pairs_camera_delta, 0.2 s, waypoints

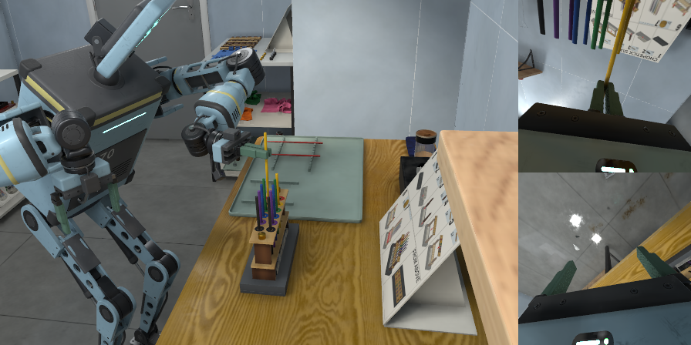R -372 98 1127, 5 89 44, 71 -35 61, 110. L 15 -48 1254, 86 19 -47, 51 -41 76, 6. Base. Camera 804, -5 -89 -45

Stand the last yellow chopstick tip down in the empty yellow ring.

R: position x=+0 y=+0 z=+0 | L: position x=+1 y=+24 z=+12 rotation rx=+0.0 ry=+0.0 rz=+0.0 grip=-6
